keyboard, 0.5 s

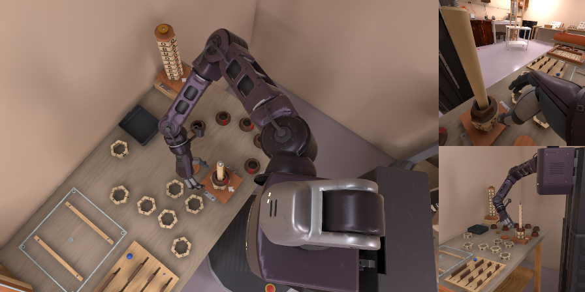R -54 970 224, 57 81 -14, -24 0 -97, 52, tips 12 7 105, 20 72 105, 5 71 105, -8 34 55, -18 33 49. Base. Camera 1083, 0 95 32, 100 0 0

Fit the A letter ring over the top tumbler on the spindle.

> a66 f11 s25 e20 z20 thumb 0 -5 0 index 0 5 0 middle 0 6 0
